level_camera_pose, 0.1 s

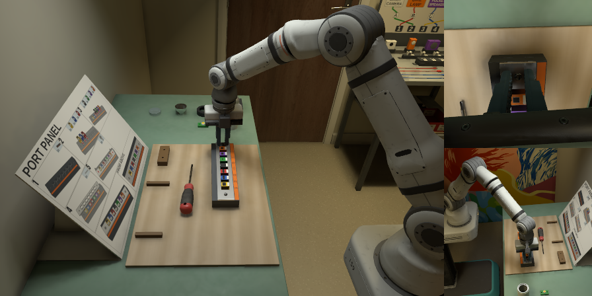R 20 614 849, 1 100 0, 100 -1 9, 14. Base. Camera 674, 2 60 80, 100 -3 0
R505654462501600500600499509014 B500500500

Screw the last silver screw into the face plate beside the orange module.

R505654462501600499584499554014
